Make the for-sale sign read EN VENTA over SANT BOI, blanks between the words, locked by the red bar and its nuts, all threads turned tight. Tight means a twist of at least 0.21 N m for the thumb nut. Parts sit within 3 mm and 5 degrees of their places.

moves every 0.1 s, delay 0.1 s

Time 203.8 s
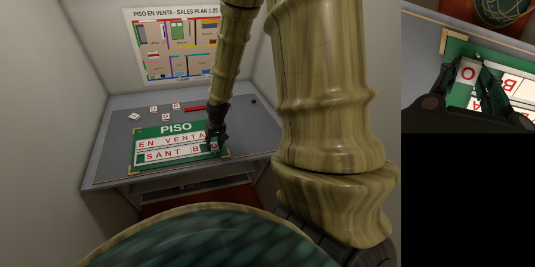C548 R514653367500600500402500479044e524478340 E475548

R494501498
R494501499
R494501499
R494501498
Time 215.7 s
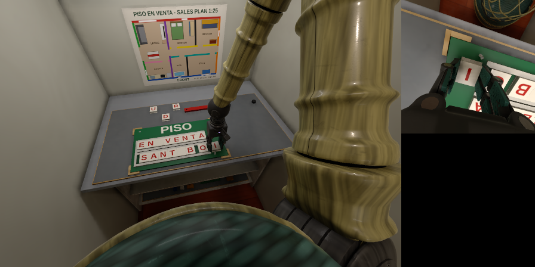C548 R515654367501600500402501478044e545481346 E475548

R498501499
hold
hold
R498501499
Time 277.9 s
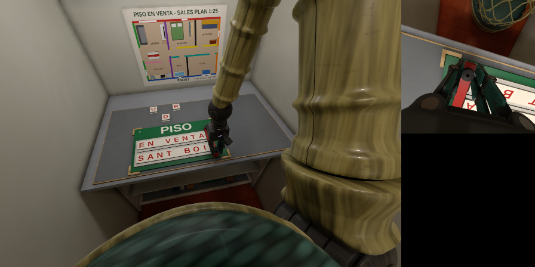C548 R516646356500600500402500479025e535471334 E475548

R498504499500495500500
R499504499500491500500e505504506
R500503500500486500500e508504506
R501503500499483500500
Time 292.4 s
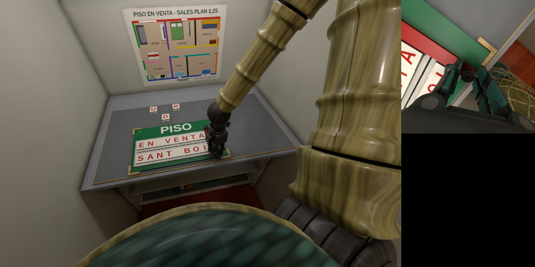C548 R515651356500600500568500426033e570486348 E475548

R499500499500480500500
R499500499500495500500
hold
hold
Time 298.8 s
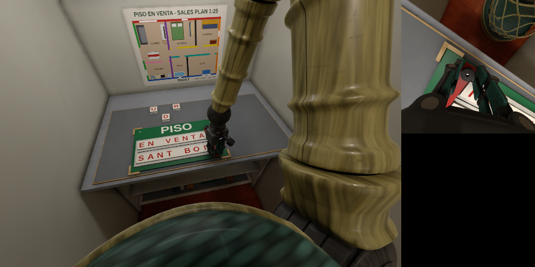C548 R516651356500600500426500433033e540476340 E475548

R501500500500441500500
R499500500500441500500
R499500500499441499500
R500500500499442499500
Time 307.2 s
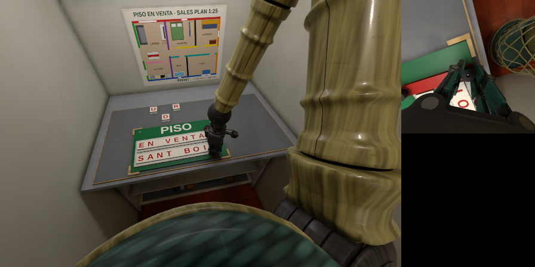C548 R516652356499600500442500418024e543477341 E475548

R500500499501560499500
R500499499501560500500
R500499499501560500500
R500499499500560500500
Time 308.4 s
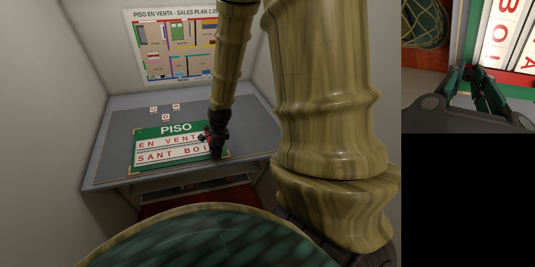C548 R516652356500600500513500599024e520475334 E475548

R499499499501554500500
R498499499501549500500
R498499499500543500500
R498499499500537500500
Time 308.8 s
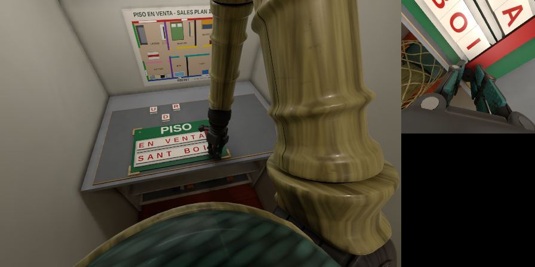C548 R516652356500600500576500565024e515475333 E475548

R498499499500531500500
R498499499500526500500
R498499499500519500500
R498499499500511500500
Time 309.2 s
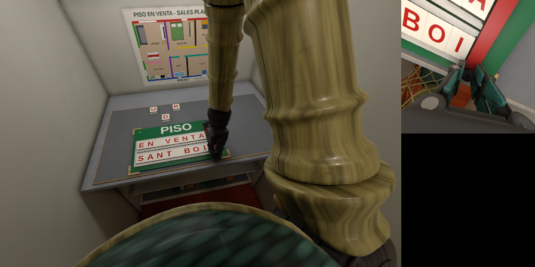C548 R516652356500600500594500533024e511476332 E475548

R499500499500495500500
hold
hold
R499499500
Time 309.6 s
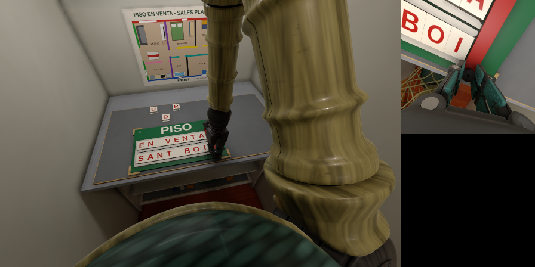C548 R516652356501600500593499537023e511476332 E475548

hold
R499499500500502500500
R499499500500507501500
R499499500500511501500
R499499500500512501500
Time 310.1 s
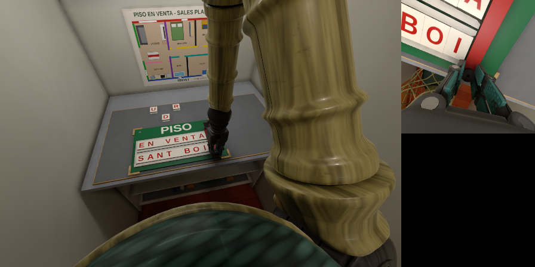C548 R516652356500600500595500530024e512476332 E475548

R499499500500510500500
hold
hold
R500500500500500500500
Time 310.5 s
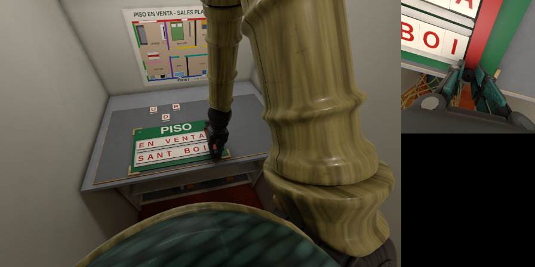C548 R516652356500600500597500523024e511476332 E475548

hold
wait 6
R500500500500500500516
hold
hold
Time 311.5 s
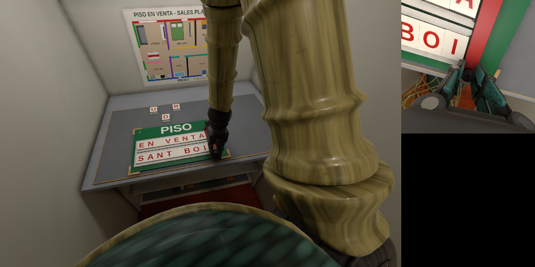C548 R516652356500600500597500523037e511476332 E475548

hold
hold
R500496499500501500500
R499490499500502500500
R501482501
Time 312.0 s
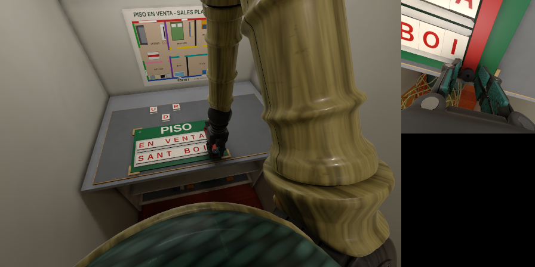C548 R516651356500600500598500522040e509474329 E475548

R504474503500501500530
R512467508
R523464516
R534464524
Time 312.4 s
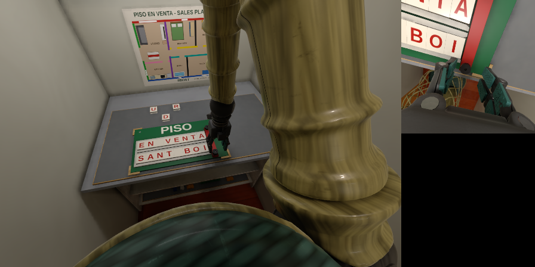C548 R520639359500600500598500521070e506467316 E475548

R543467530e515489490
R543473530500500500500e518493499
R538481526e515497504
R526489518
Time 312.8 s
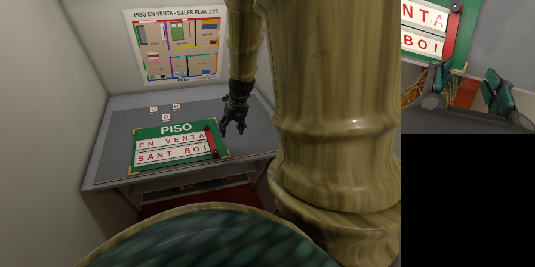C548 R537626371499600499598501521070e513464314 E475548

R513496510
R505500505
R502500502
hold
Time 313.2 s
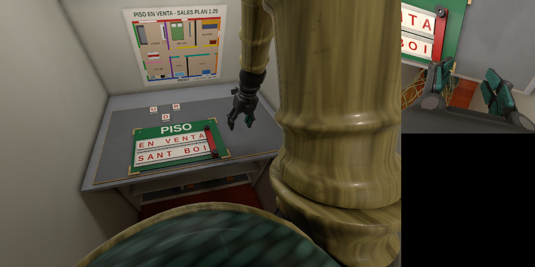C548 R543624375499600499598501521070e515464316 E475548

hold
hold
hold
hold
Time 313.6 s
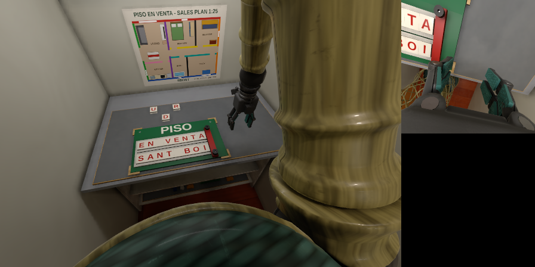C548 R543624375500600500598500521070e515464316 E475548

hold
hold
hold
hold
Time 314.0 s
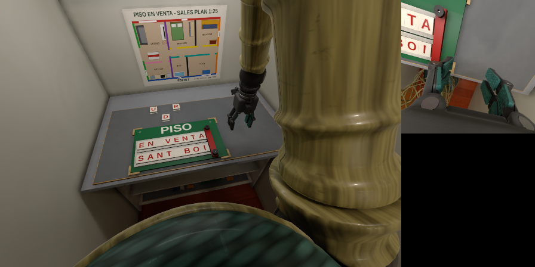C548 R543624375500600500598500521070e515464316 E475548

done
